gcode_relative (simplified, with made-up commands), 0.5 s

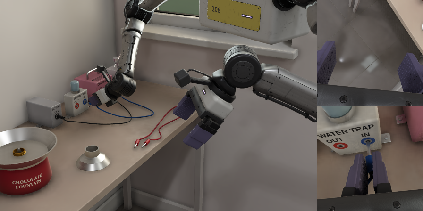R 255 -563 58, 31 -78 -54, -93 -37 0, 12. L 480 255 333, 46 -40 -79, -46 -87 18, 94. Base. Camera 1053 905 769, -55 -73 -41, -79 61 -2

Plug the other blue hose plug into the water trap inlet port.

T1 G91 G1 X9.9 Y-23.4 Z2.5 A-1.3 B-0.4 C0.0 S0.0
M100 (base) -0.2 0.4 0.0
